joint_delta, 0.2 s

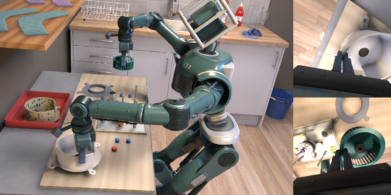R joints 121 46 -100 109 -65 96 -118, 403 -183 224, -1 0 -100, 0 -100 0, 9. L joints 105 59 -109 71 -81 87 -154, 519 447 96, -1 0 -100, 26 -97 0, 5. Torso joints 304. Base. Camera 389 1326 800, -7 -89 -45, -99 3 9

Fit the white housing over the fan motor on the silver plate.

R501499501499501501500491 L564503492555519544550495 T499 B500500500
